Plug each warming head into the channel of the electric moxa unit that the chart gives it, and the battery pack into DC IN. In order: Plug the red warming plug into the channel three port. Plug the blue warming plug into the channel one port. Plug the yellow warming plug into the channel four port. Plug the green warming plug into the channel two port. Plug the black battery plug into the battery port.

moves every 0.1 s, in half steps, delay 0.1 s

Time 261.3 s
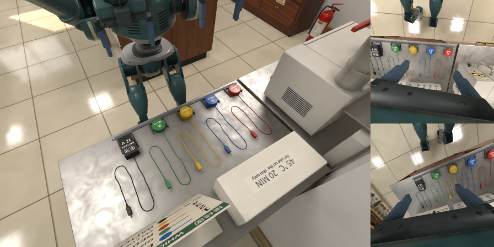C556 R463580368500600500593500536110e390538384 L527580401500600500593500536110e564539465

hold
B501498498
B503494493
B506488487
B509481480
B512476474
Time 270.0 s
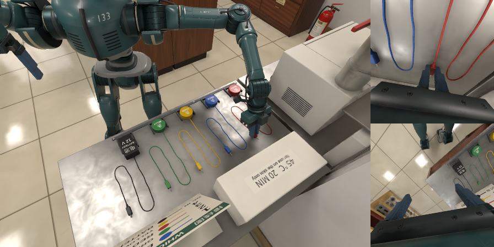C556 R394580340500600500600500505110e329538378 L569667347514596474587500550013e551593433

L487462490
L475458480
L460464466
L445480453500502500500
Re500500500 L441492446e496482448
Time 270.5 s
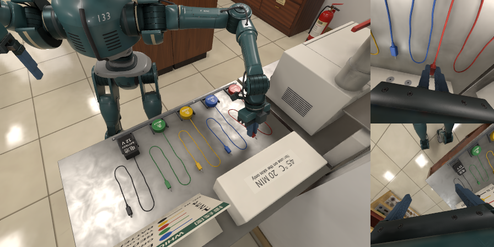C556 R394580341500600500600500505110e329538378 L562658341515595474587500550013e551592431

L450500448
L473506453500500500500
L499504456
L513506465
L516502473
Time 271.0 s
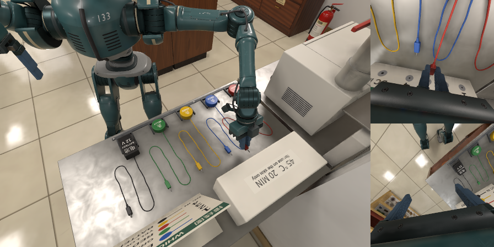C556 R393580340500600500600500505110e329538378 L554658329514596474587500549013e549588417

L510500482
L506500492
hold
hold
hold
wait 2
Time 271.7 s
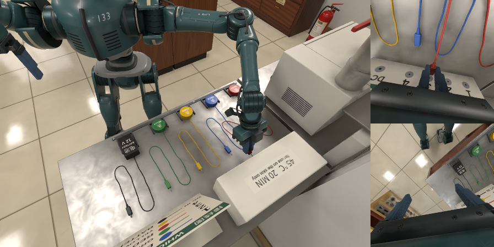C556 R394580340500600500600500505110e329538378 L556659325514595474587500549013e548587412

hold
L501502496
L504502493
L506502492
L504500493
L503500492
L504500490
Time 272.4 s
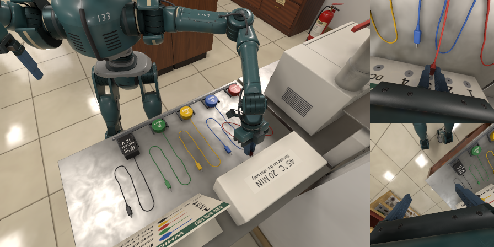C556 R394580340500600500600500505110e329538378 L557659323514595474587500549013e547587410

L507500487499500499500
L510500484
L513500479497500497500
L513498479
L513500482494500497500
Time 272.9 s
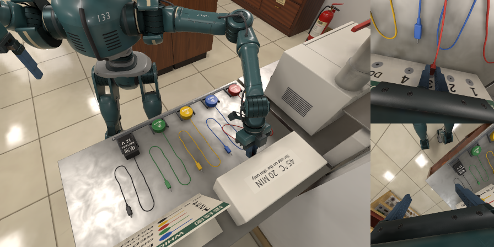C556 R393579341500600500600500505110e329538378 L558659321514596474587500549013e546587407

L508500486
hold
hold
L506500492496500499500
L503500497499500499500
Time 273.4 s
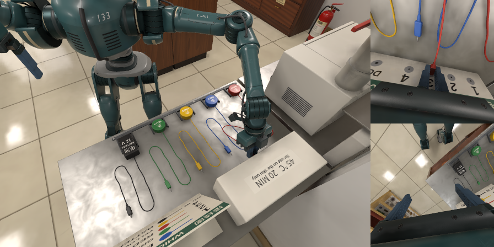C556 R393579341500600500600500505110e329538378 L559659320515595474587500549013e546587406

L501500499
L499500501
L499500501499500501500
hold
hold
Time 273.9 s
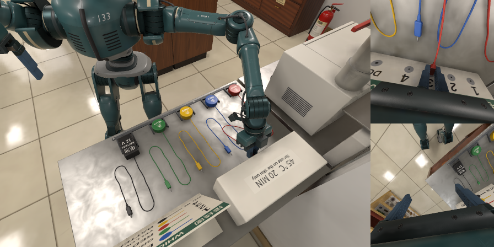C556 R394580340500600500600500505110e329538378 L559659320515595474587500549013e546587407

L500500503501502499517
hold
L499500501500500500500
hold
L499496501
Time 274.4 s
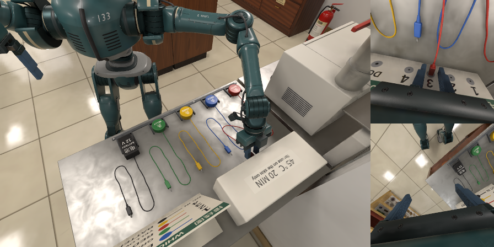C556 R393580341500600500600500505110e329538378 L559659320515595474587500549030e546587407

L494482508
L484466516
L462460524
L441468534501500501500
L428492535
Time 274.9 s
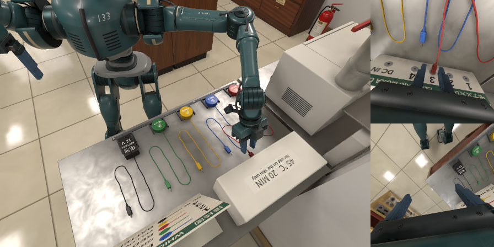C556 R394580340500600500600500505110e329538378 L554653324515595474587500549030e548586412

L428514533
L448526521
L475530511
L490520504
hold
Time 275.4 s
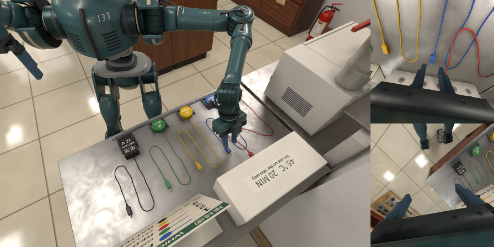C556 R393580340500600500600500505110e329538378 L540656331515595474587500549030e549588417

L500502500
hold
hold
hold
L500512500
L501526499e497496492
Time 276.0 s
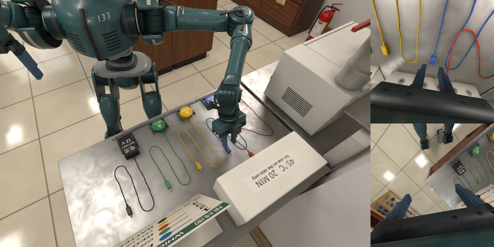C556 R394580340500600500600500505110e329538378 L539657331514596474587500549030e549588417

L503538497
L503540497
L500534500
L500522500
L500512500500500497500
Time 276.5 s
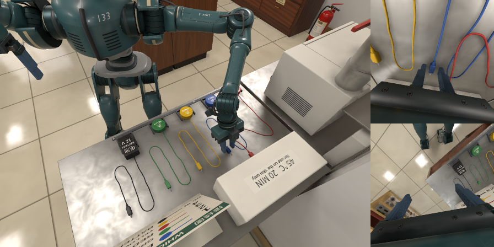C556 R394580340500600500600500505110e329538378 L539666331514596474587500549030e548588414

hold
L500500500500500500500
hold
hold
hold
L500500500500500500470
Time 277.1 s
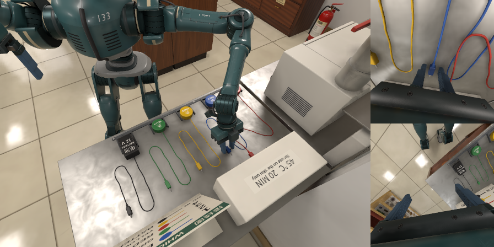C556 R394580340500600500600500505110e329538378 L540667331515596474587499549030e548588413

hold
hold
hold
hold
hold
L500492500
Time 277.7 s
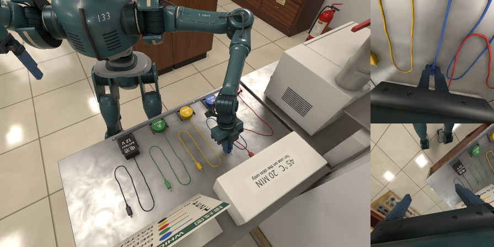C556 R393580340500600500600500505110e329538378 L540667331515596474587499549013e548588413

L500474500
L506454503
L516440507
L533444516
L554460525
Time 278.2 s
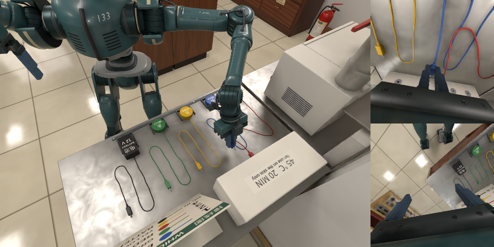C556 R393580340500600500600500505110e329538378 L542657332515595474587500549013e549588417

L574480534
L583492538501500501500
L588500539
L588502539
L583506535
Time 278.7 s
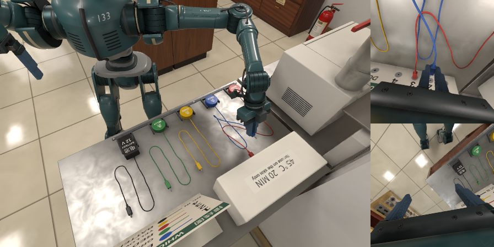C556 R394580340500600500600500505110e329538378 L564653341514596475587500549013e551591429

L569512521
L554522503
L535530484
L523526472
L516514470
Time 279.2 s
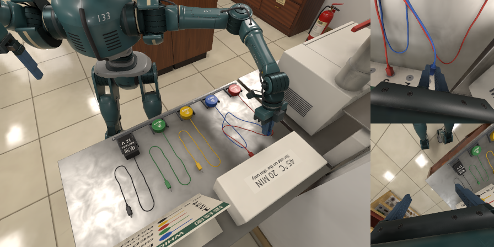C556 R394580340500600500600500505110e329538378 L579658343514596475587500549013e551591429

L511504480
L506500492
hold
L500500500
hold
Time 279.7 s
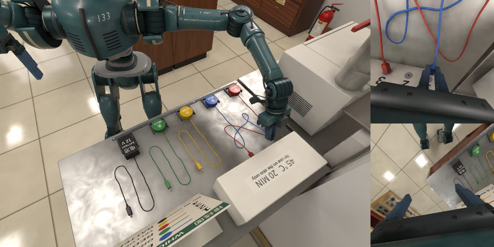C556 R394580341500600500600500505110e329538378 L581659339514596475587500549013e550590423

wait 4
L503500494
L504500490
L503500489
L503498492
L504498493
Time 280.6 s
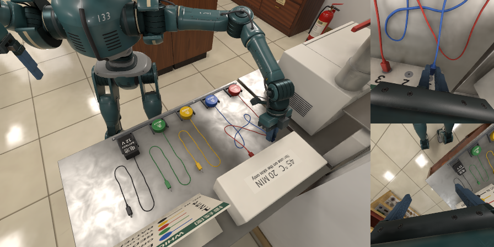C556 R394580340500600500600500505110e329538378 L581659337514596475587500549013e550590421

L506500492497500500500
L508500486
L510498482499500499500
L513498479497500497500
L513498479
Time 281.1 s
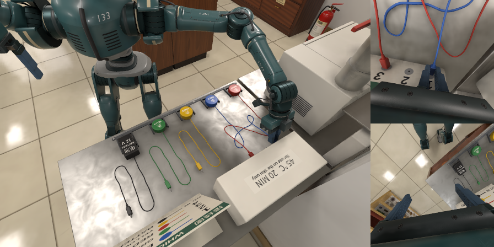C556 R393579341500600500600500505110e329538378 L582659335514596474587500549013e549589417

L511498480
L508498486494498497500
hold
hold
L506498492499500499500
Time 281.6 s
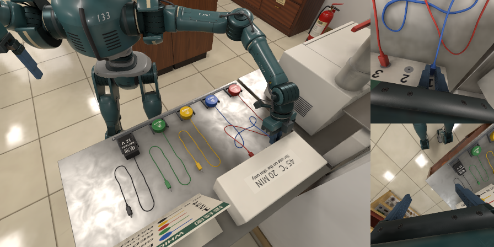C556 R393579341500600500600500505110e329538378 L583659333514596474587500549013e549589416

L503498497
L501498499
L500498500500500500500
L499498501
hold
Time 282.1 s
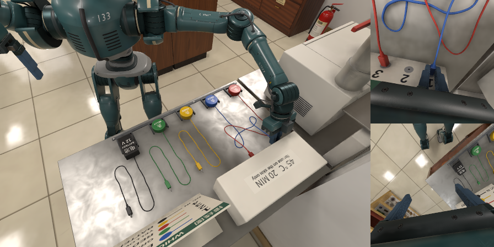C556 R394580340500600500600500505110e329538378 L583659333514596474587500549013e549589416

hold
L499498501500500500517
hold
hold
hold
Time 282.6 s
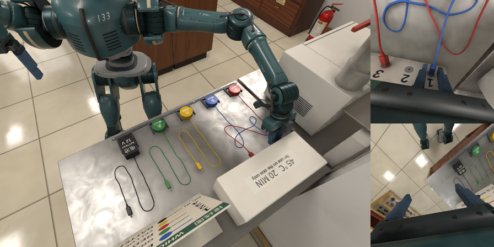C556 R393580341500600500600500505110e329538378 L583659334515596474587500549030e549589416

L499498501
L494482506
L486466509
L465460504
L443464497
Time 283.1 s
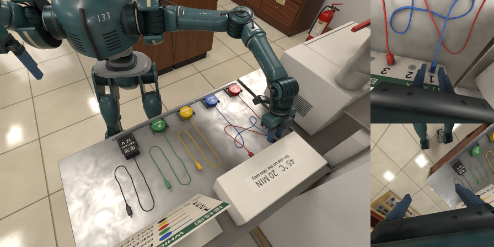C556 R394580341500600500600500505110e329538378 L581654335515596474587500549030e549589419

L422478482
L407492472
L401500466e493486476
L401500466
L401498466
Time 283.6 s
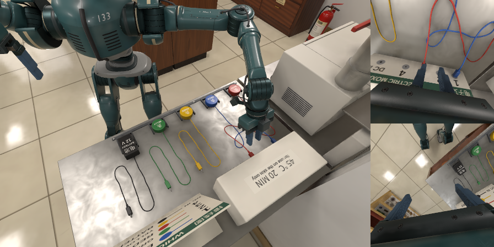C556 R393580340500600500600500505110e329538378 L557650329515596474587500549030e549588419

L401502469
L401500469499498501500
L400500468
L401500466e476482439
L402500465e472478438
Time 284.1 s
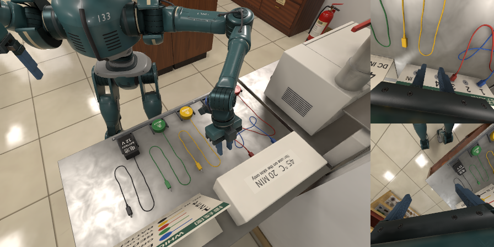C556 R394580341500600500600500505110e329538378 L530650320515596474587500550030e546584407

L411510470
L425524476
L453530485
L480530492
L494520497
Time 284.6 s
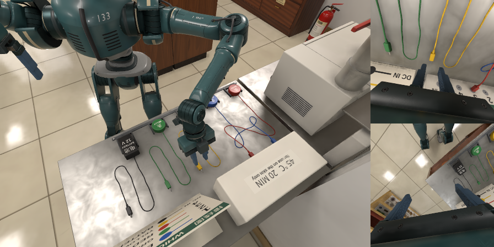C556 R393580340500600500600500505110e329538378 L511655314515596474587500550030e539582392

hold
hold
hold
hold
L499512501
L500526503500502500500
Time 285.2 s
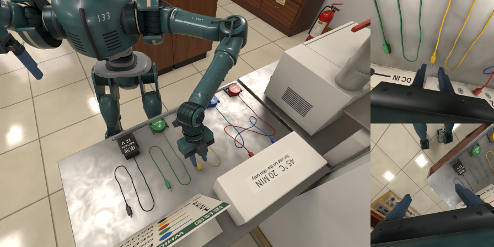C556 R394580340500600500600500505110e329538378 L510657314514596474587501550030e538583391

L500538503
L499542501
L499536501
L501524499499500499500
L501512499
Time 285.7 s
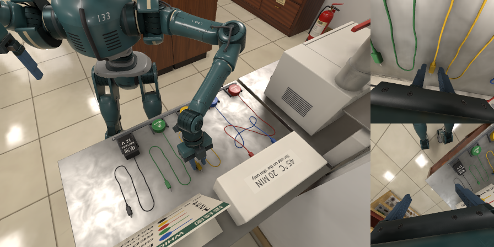C556 R393580340500600500600500505110e329538378 L510667314514596474587500549030e538586389

L500504500
hold
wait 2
L500500500501500499470
hold
L500500500
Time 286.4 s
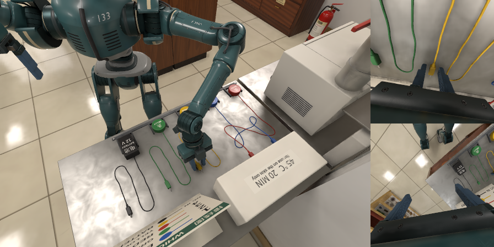C556 R394580340500600500600500505110e329538378 L510668314515595474587500549026e537587389

hold
hold
hold
L501490501
L506470503
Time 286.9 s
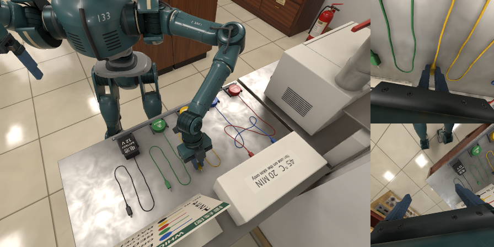C556 R394580340500600500600500505110e329538378 L510668314515595474587499549013e537587389

L520458508
L544456518e524482544
L567468530e530492555
L585484537501500501500e534506568
L591498537e527506561
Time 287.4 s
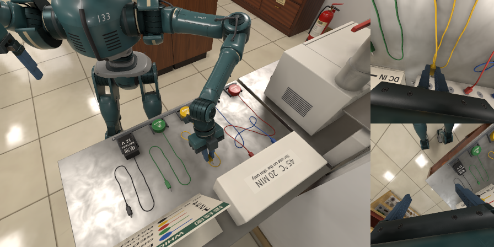C556 R393579340500600500600500505110e329538378 L522658319515595474587500549013e542584398

L591504531e523512557
L575504513e511508531
L552508493
L532506476
L521504470
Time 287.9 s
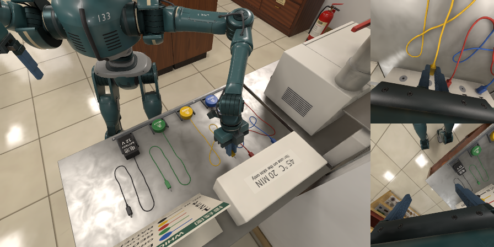C556 R394580341500600500600500505110e329538378 L540659323514596474587500549013e547586408

L516502476
L507500487
hold
hold
hold
hold
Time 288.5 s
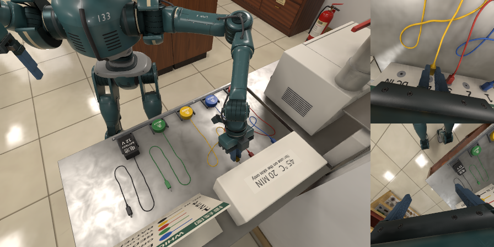C556 R394580340500600500600500505110e329538378 L544659318515596474587500549013e545586404

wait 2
L503500497
L504500493
L506500492
L504500493
L504500493
L506500492
